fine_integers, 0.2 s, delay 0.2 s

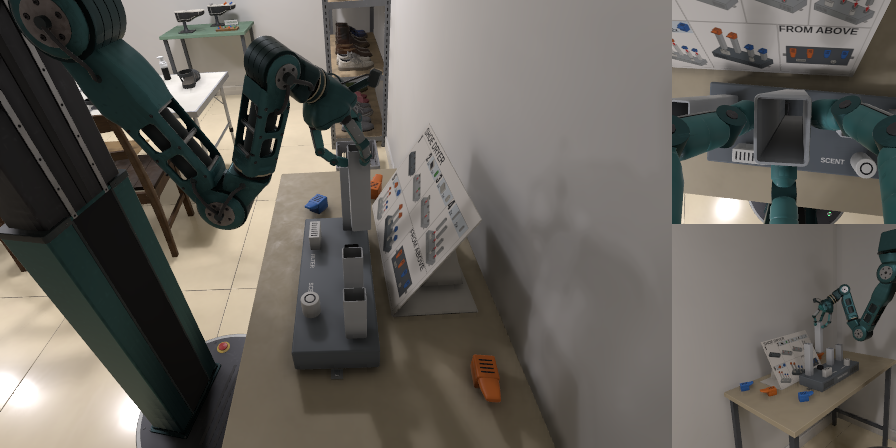R 443 141 342, 36 17 -92, -20 -95 -25, 33, tips 0 -25 152, 22 13 152, -20 12 151. Base. Camera 553 -496 689, -19 76 -62, 98 20 -6
44266,14119,34190,-28580,3655,-5071,3340,0,-2546,15187,2248,1298,15240,-2043,1179,15149,0,0,0

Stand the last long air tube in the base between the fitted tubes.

42063,15513,28305,-28662,4257,-4858,1865,0,-1458,14737,952,100,14543,-1223,668,14822,7,0,0
